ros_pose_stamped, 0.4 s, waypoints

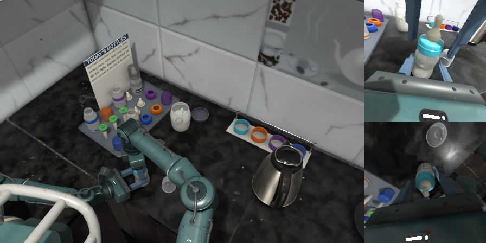R 477 98 99, 0 -1 -100, -78 -63 0, 68. L 474 100 49, 84 -49 -24, -50 -86 0, 50. Base. Camera 47 -276 998, 58 27 -77, 40 -92 -2
right_pose: {position: {x: 0.4768, y: 0.0985, z: 0.0994}, orientation: {x: 0.902, y: -0.432, z: 0.002, w: 0.004}}
right_gripper: {position: 0.0679}
left_pose: {position: {x: 0.4745, y: 0.1001, z: 0.0489}, orientation: {x: 0.761, y: -0.204, z: 0.595, w: 0.162}}
left_gripper: {position: 0.0505}
base: {forward: 0.0000, left: 0.0000, turn_left: 0.000}

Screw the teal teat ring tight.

right_pose: {position: {x: 0.4768, y: 0.1002, z: 0.0986}, orientation: {x: 1.000, y: -0.008, z: -0.001, w: 0.002}}
left_pose: {position: {x: 0.4747, y: 0.1010, z: 0.0441}, orientation: {x: 0.765, y: -0.205, z: 0.589, w: 0.161}}
left_gripper: {position: 0.0431}
